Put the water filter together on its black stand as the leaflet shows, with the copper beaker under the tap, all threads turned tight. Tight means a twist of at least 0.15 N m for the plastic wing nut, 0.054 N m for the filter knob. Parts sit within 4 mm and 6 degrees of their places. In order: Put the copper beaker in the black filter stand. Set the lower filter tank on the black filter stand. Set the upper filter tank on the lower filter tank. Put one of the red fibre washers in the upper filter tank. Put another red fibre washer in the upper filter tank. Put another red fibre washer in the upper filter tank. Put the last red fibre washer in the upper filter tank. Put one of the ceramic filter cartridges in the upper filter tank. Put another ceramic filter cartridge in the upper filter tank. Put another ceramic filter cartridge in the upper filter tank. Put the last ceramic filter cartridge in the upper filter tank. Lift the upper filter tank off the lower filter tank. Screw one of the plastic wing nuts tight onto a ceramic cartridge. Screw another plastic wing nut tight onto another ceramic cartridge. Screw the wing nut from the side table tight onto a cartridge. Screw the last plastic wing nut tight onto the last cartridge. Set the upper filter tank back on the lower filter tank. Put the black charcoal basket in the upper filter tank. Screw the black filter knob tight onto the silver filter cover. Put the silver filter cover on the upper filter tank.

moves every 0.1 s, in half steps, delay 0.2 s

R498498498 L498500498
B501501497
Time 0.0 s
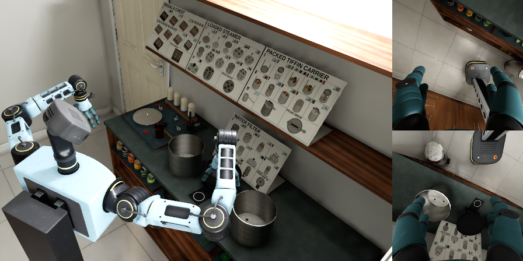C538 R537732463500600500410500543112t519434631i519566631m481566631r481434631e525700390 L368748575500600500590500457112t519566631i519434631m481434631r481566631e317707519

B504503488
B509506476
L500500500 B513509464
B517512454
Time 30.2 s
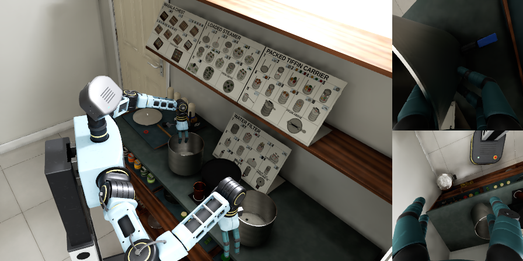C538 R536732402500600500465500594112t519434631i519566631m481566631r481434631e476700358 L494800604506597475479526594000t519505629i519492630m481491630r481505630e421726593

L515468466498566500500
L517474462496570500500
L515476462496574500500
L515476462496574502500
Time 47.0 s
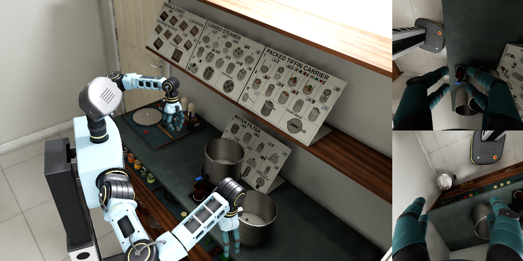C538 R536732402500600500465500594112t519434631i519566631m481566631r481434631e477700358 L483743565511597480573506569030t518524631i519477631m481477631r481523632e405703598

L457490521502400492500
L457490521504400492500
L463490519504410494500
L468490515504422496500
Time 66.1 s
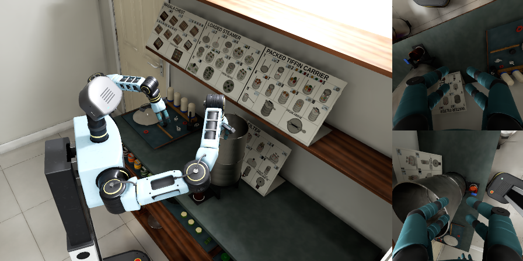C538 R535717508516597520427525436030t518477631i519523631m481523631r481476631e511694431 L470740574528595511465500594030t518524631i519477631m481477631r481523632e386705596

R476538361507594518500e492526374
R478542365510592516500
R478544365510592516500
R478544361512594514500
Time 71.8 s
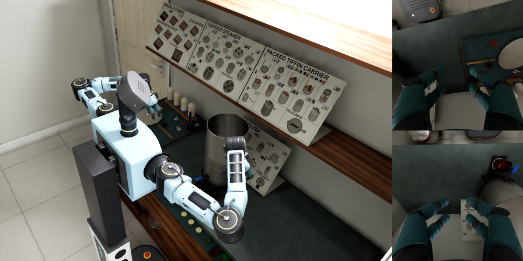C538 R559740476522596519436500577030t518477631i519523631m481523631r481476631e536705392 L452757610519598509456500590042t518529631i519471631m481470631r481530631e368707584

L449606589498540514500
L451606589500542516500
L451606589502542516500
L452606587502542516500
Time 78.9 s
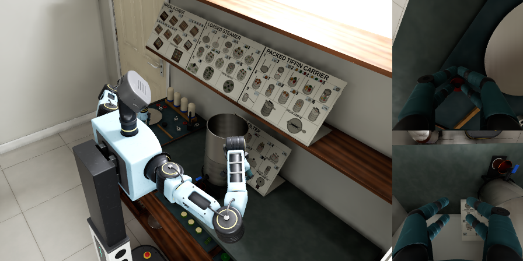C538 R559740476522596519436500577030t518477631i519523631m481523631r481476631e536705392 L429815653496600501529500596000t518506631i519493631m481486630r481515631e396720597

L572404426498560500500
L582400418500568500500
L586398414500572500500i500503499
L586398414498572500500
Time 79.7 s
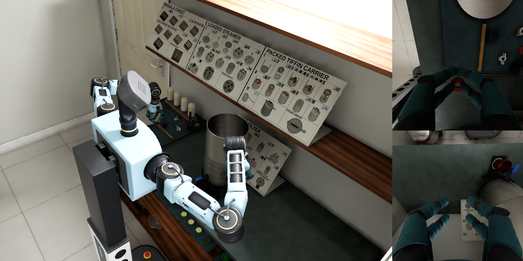C538 R559740476522596519436500577030t518477631i519523631m481523631r481476631e536705392 L452783631498600504582499557000t518506631i519493631m481486631r481514631e386710595

L582404418498568500500
L582404418498568500500
L580404416498568500500
L580404418498566500500
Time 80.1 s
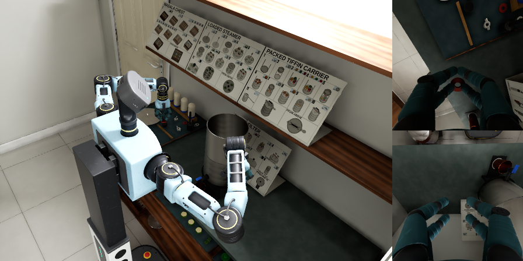C538 R559740476522596519436500577030t518477631i519523631m481523631r481476631e536705392 L466767617499600505598499522000t518506631i519493631m481486631r481514631e392707597

L578404418498566500500
L580404420498566500500
L580404420500568500500e592456499
L580406418500568500500
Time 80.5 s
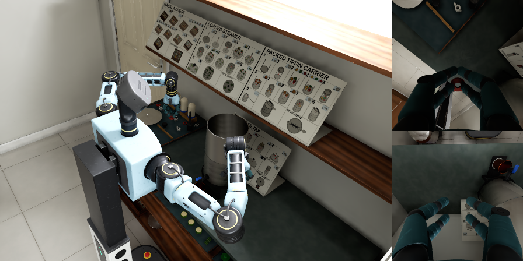C538 R559740476522596519436500577030t518477631i519523631m481523631r481476631e536705392 L480751604501600504598500482000t518506631i519493631m481486631r481514631e403703599

L578406418500566500500
L576406420498566500500
L578406420498566500500
L580410418498566498500e595446461
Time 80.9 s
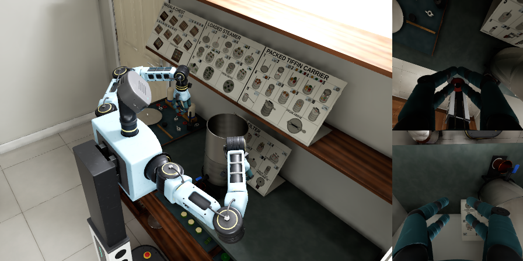C538 R559740476522596519436500577030t518477631i519523631m481523631r481476631e536705392 L494735590502600504584501446000t518506631i519493631m481486631r481514631e419696599

L582418416500566498500e593438449
L587436412500566498500
L591454409500566498500
L595474403500568498500
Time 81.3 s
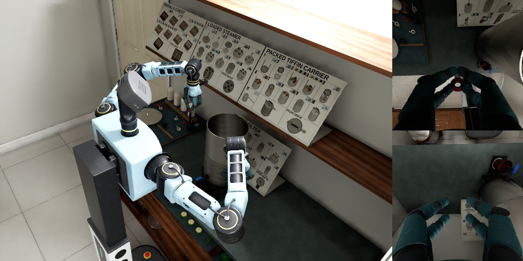C538 R559740476522596519436500577030t518477631i519523631m481523631r481476631e536705392 L508719577503600502557500418000t518506631i519493631m481486631r481514631e435687593

L599490401500568498500
L599506401500566498500
L595518405500560498500
L576542424500548498500
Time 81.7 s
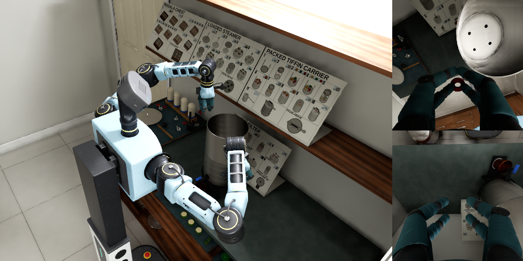C538 R559740476522596519436500577030t518477631i519523631m481523631r481476631e536705392 L525713561503600501520500402000t518506631i519493631m481486631r481514631e453682580

L552568447500534498500
L527596475500520496500
L508614492
L500626500
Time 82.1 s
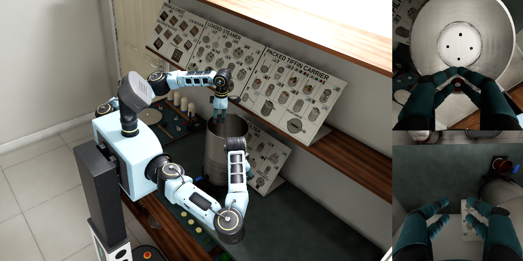C538 R559740476522596519436500577030t518477631i519523631m481523631r481476631e536705392 L539719546503600500490500401000t518506631i519493631m481486631r481514631e466684567

L496628502
L496620500
L496606498
L496580498
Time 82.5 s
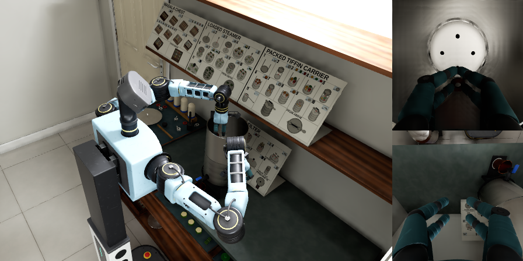C538 R559740476522596519436500577030t518477631i519523631m481523631r481476631e536705392 L541739546504600500486500401000t518506631i519493631m481486631r481514631e466694571

L496556500
L494528502
L494512502
hold
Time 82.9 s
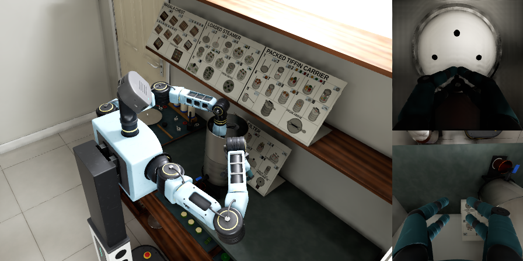C538 R559740476522596519436500577030t518477631i519523631m481523631r481476631e536705392 L541755545504600500486500401000t518506631i519493631m481486631r481514631e466701573

hold
hold
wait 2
L494498502
hold
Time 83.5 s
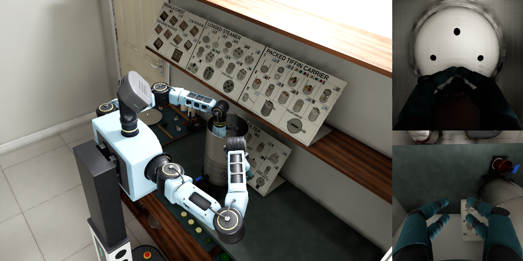C538 R559740476522596519436500577030t518477631i519523631m481523631r481476631e536705392 L541756545504600500486500401000t518506631i519493631m481486631r481514631e466702573

hold
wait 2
L498506500
L498514502
L498522502
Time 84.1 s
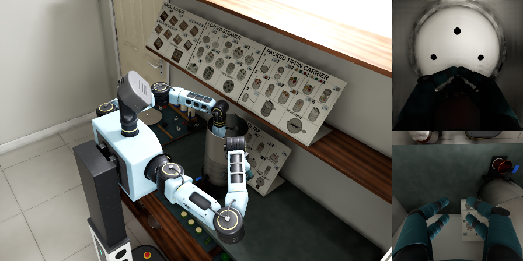C538 R559740476522596519436500577030t518477631i519523631m481523631r481476631e536705392 L540756545504600500486500401000t518506631i519493631m481486631r481514631e466702573

L498524502
L498520500
L496516500
hold
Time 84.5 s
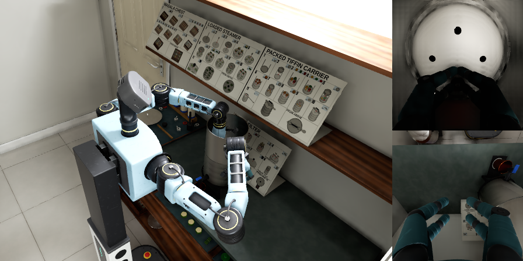C538 R559740476522596519436500577030t518477631i519523631m481523631r481476631e536705392 L541759546504600500486500401000t518506631i519493631m481486631r481514631e466703573

hold
hold
hold
Lt500500499i500502499r500497499
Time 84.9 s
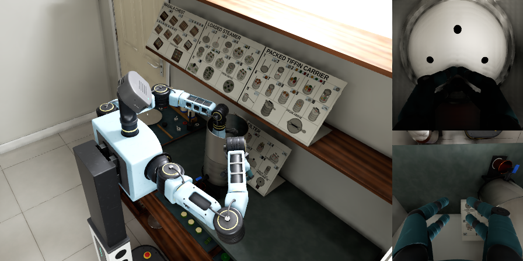C538 R559740476522596519436500577030t518477631i519523631m481523631r481476631e536705392 L541762546504600500486500401000t518506631i519493631m481486631r481514631e466704573

Lt500506500i500496500m500499500r500500499
Lt500512500i500489500m500496500r500503500
Lt500513501i500488501m500495501r500505501
Lt500509501
hold
Lt500501500
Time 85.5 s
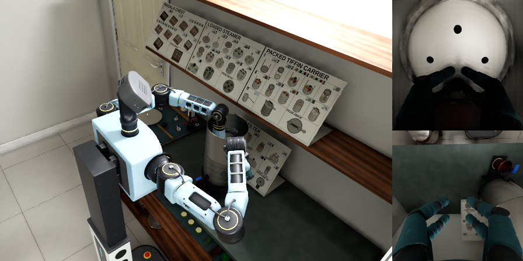C538 R559740476522596519436500577030t518477631i519523631m481523631r481476631e536705392 L541762546504600500486500401014t518516631i519485631m481484631r481516630e466704573

Lt500499500m500499500
Lt500499500
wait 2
L498492500t500511500i500490500m500489500r500510500
L498480500
L496456500t500509500
L496432500
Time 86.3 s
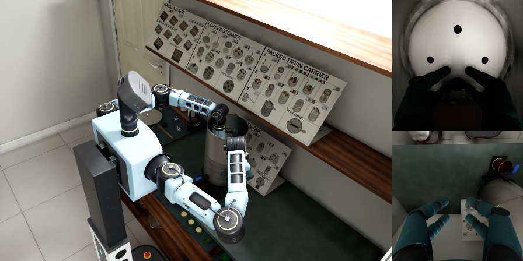C538 R559740476522596519436500577030t518477631i519523631m481523631r481476631e536705392 L541761546504600500486500401031t518524631i519477632m481477632r481523632e466704573

L496404500
L496380500
L496360500r500501500
L494348502
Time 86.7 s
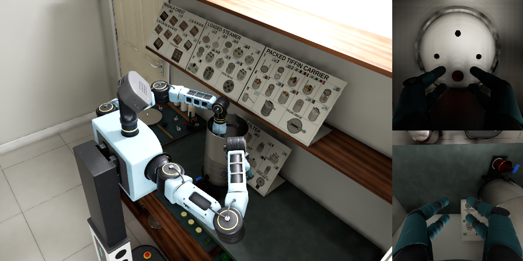C538 R559740476522596519436500577030t518477631i519523631m481523631r481476631e536705392 L541749546505600500486500401042t518530631i519471631m481470631r481529631e466700573

L488354508500496502500
L476370515500490500500
L451404531500478500500
L427434550500468500500e445466550
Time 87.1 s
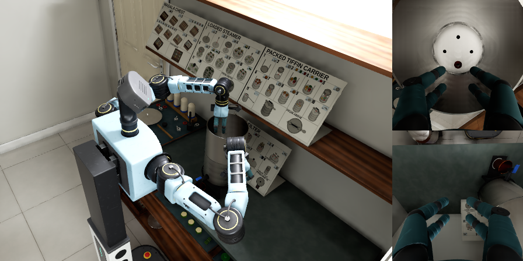C538 R559740476522596519436500577030t518477631i519523631m481523631r481476631e536705392 L540725546504600500487500401042t518530631i519471631m481470631r481529631e466689569

L404466569500456500500e418480578
L388486581498448498500
L382506585498444498500
L382522583500442500500
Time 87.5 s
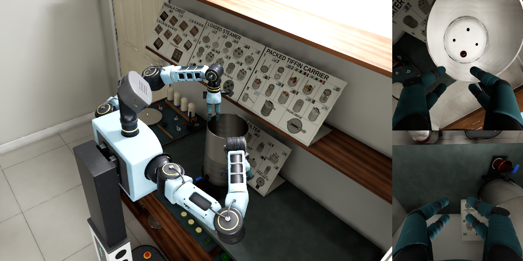C538 R559740476522596519436500577030t518477631i519523631m481523631r481476631e536705392 L529714555505600501506500400042t518530631i519471631m481470631r481529631e458682576

L390546575500442500500
L398568569500442500500
L404592567500440500500
L406608567500438500500
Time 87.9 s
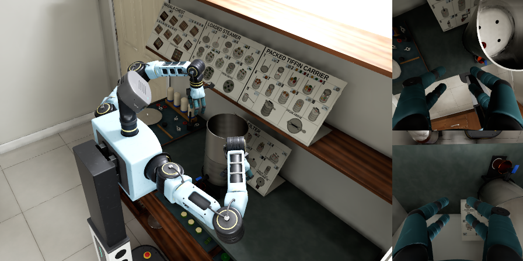C538 R559740476522596519436500577030t518477631i519523631m481523631r481476631e536705392 L510718568507600502538500408042t518530631i519471631m481470631r481529631e439684590

L406614565502438500500
L410612561502442500500
L416602554502446500500
L429590546500452500500
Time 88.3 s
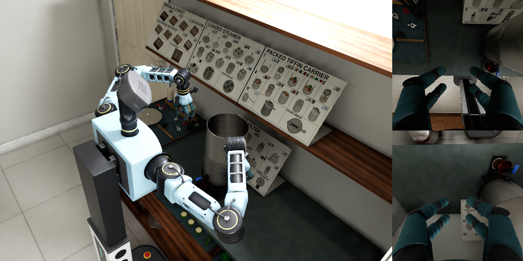C538 R559740476522596519436500577030t518477631i519523631m481523631r481476631e536705392 L494736580507600505568499427042t518530631i519471631m481470631r481529631e421693598

L445568534500464500500
L461546525502476502500
L478524513502486502500
hold
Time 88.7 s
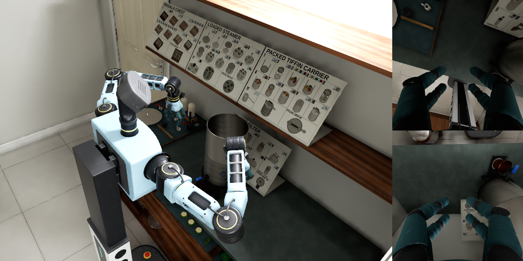C538 R559740476522596519436500577030t518477631i519523631m481523631r481476631e536705392 L483750587505600507585499448042t518530631i519471631m481470631r481529631e406700600

L496502500500498500500
hold
hold
hold
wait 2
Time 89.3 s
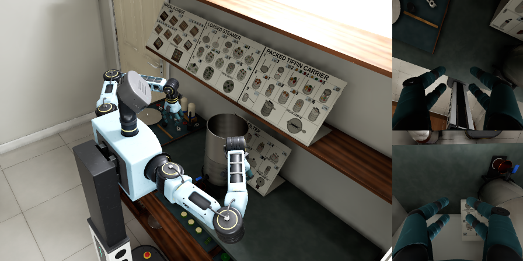C538 R559740476522596519436500577030t518477631i519523631m481523631r481476631e536705392 L481752589504600508587500451042t518530631i519471631m481470631r481529631e404701599

L500500498
hold
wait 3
B498503497
B496508493
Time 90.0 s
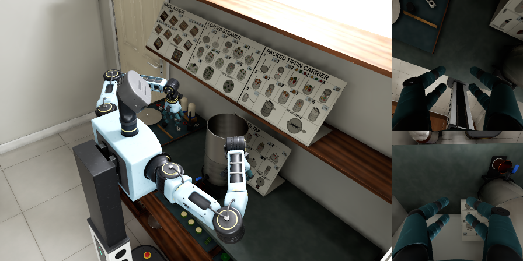C538 R559740476522596519436500577030t518477631i519523631m481523631r481476631e536705392 L482752588504600508587500451042t518530631i519471631m481470631r481529631e404701599

B492515487
B489522482
B486528477
B484534473
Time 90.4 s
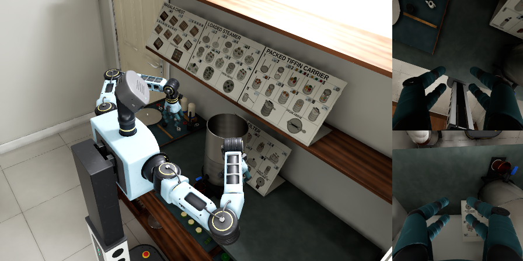C538 R555740474523596518438500579030t518477631i519523631m481523631r481476631e531705392 L481752589504600508586500449042t518530631i519471631m481470631r481529631e403701601

B481539468
B478544463
B476549459
B475554455
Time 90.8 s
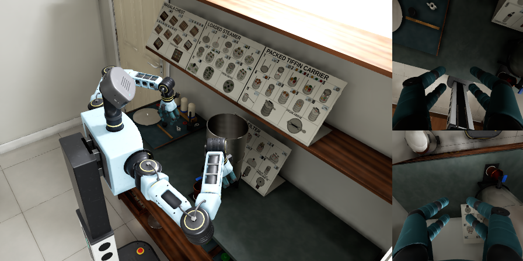C538 R540740472524596516445500583030t518477631i519523631m481523631r481476631e511705391 L475752592505600507581500442042t518530631i519471631m481470631r481529631e399701610

B473558452
B471561449
B470564447
B469567445
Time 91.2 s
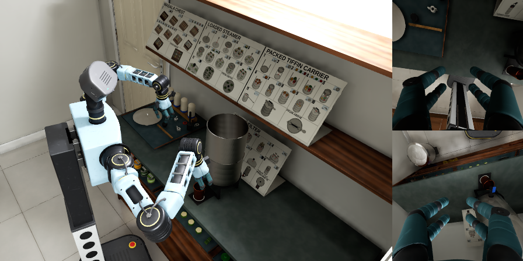C538 R516740469526596513456500590030t518477631i519523631m481523631r481476631e479705393 L468752597506600507573500432042t518530631i519471631m481470631r481529631e395701624

B468568444
B468569443
B468570442
B468570442
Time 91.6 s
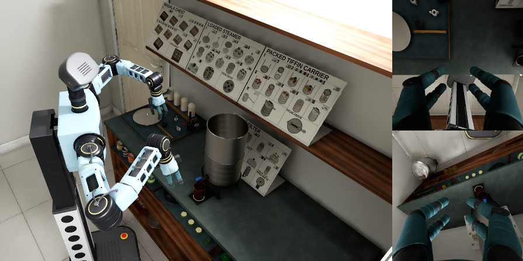C538 R487740471528596509471500596030t518477631i519523631m481523631r481476631e438705401 L459752604507600506561500421042t518530631i519471631m481470631r481529631e392701642

B468569443
B469567445
B470565447
B471563448
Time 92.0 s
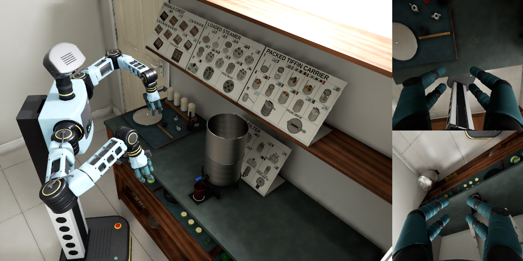C538 R457740477529596504487500599030t518477631i519523631m481523631r481476631e398705416 L452752613508600504548500412042t518530631i519471631m481470631r481529631e393701661

B472560451
B474555454
B476551458
B478546461
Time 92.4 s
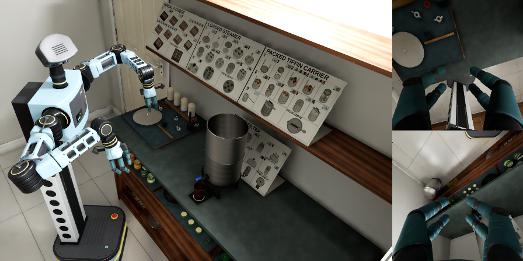C538 R433740487529596500502500600030t518477631i519523631m481523631r481476631e364705436 L447752622508600503534500406042t518530631i519471631m481470631r481529631e396701679

B480542465
B482536470
B485530475
B488523480
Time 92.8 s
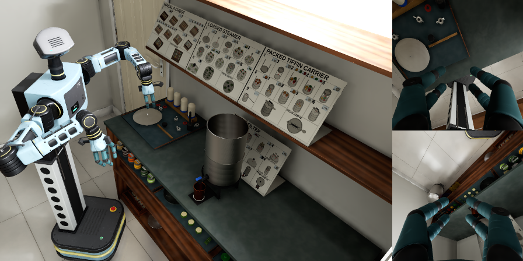C538 R415740496529596496513500599030t518477631i519523631m481523631r481476631e341705453 L445752629509600502524500403042t518530631i519471631m481470631r481529631e400701692

B491518485
B494512490
hold
hold
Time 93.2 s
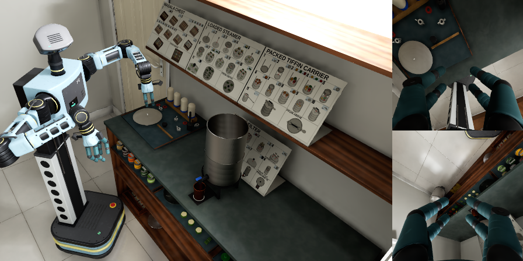C538 R407740502529596495518500598030t518477631i519523631m481523631r481476631e329705464 L444753633509600501519500402042t518530631i519471631m481470631r481529631e402701698

hold
hold
hold
L496498504
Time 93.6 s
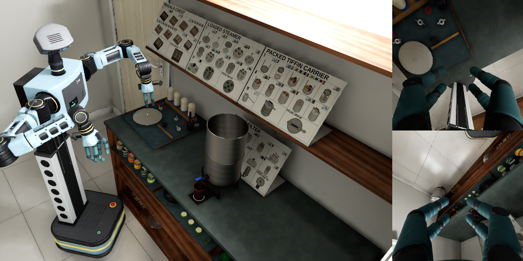C538 R407740501529596495519500598030t518477631i519523631m481523631r481476631e328705466 L444753633509600502518500402042t518530631i519471631m481470631r481529631e403701699

hold
hold
hold
hold
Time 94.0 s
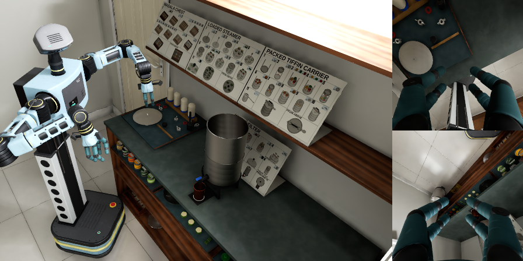C538 R407740502529596495519500598030t518477631i519523631m481523631r481476631e327705465 L444752633509600502518500402042t518530631i519471631m481470631r481529631e403701699

hold
hold
L496504514500494500500
L491512530500488500500
L486526560500474498500
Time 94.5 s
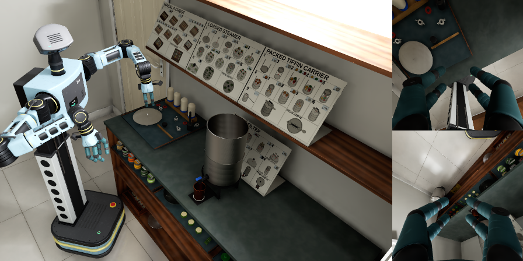C538 R407740502529596495519500598030t518477631i519523631m481523631r481476631e327705466 L444752633509600502518500402042t518530631i519471631m481470631r481529631e403701699

L479536589500460498500
L473546613500450498500
L470552627502444498500
L470556631502442498500
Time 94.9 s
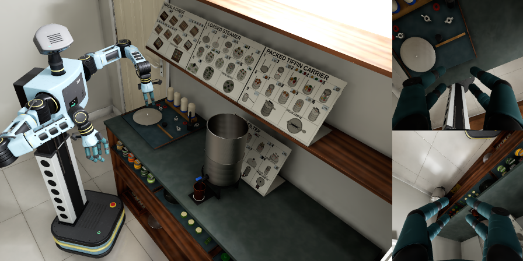C538 R407740501529596495519500598030t518477631i519523631m481523631r481476631e327705466 L442756641509600503530500405042t518530631i519471631m481470631r481529631e397703705

L470556631502442498500
L470556631502442498500
L470556631504440498500
L468558637504438498500
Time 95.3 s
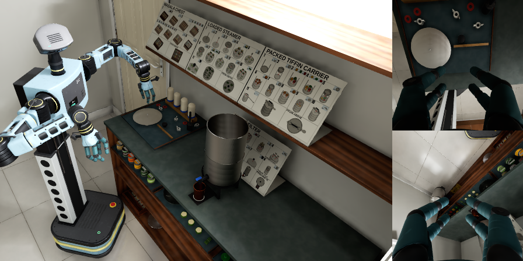C538 R407740502529596495519500598030t518477631i519523631m481523631r481476631e327705466 L437765662509599506560499420042t518530631i519471631m481470631r481529631e379707714

L470558639504438500500e420506512
L476556639504438500500e436504506
L486552636504440500500e458506503
L504548634504440498500e484506500
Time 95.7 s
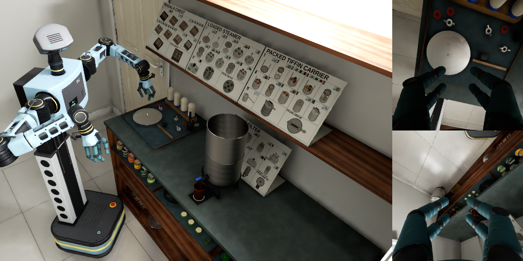C538 R407740502529596495519500598030t518477631i519523631m481523631r481476631e327705465 L433775685507599510584500446042t518530631i519471631m481470631r481529631e363708718

L520544633504440498500
L536540633504440498500
L544536633504440500500
L548532629504442500500
